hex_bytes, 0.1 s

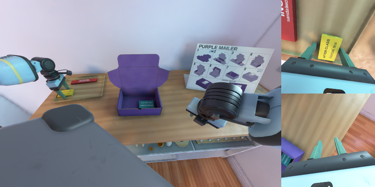R 252 368 209, 27 91 30, 73 0 -68, 40. L -513 455 453, -1 100 -1, 21 -1 -98, 74. Base. Head 34 46. Camera 475, 0 72 70, 100 0 0

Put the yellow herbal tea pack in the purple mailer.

800800800800800800A218008008008008008005C9800800800800800
